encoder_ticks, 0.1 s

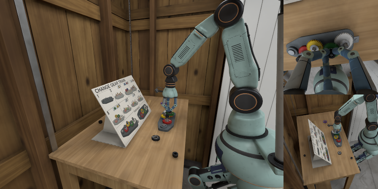R joints 13 1 129 4 38 114, 320 -76 64, 1 0 -100, -64 -76 -1, 11, tips 0 -12 144, 12 6 145, -10 -11 139. Torso joints 155. Base. Camera 215 718 404, 33 -90 -29, -94 -34 -2
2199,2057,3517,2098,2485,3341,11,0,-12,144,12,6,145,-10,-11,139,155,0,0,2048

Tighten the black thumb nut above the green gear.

2204,2053,3524,2099,2488,3335,2,0,-11,144,10,7,144,-9,-9,139,155,0,0,2048
